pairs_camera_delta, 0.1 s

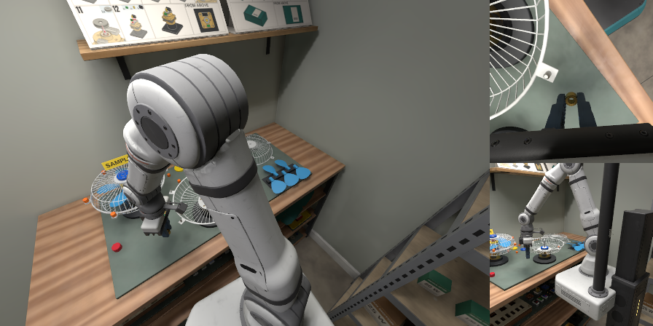R -267 230 634, -1 74 67, 1 67 -74, 17. Base. Camera 707, 0 -74 -67

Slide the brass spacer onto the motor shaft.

position x=+17 y=-57 z=-26 rotation rx=+0.0 ry=+0.1 rz=-0.1 grip=-17 | base forward=+0 left=+0 turn_left=+0.0
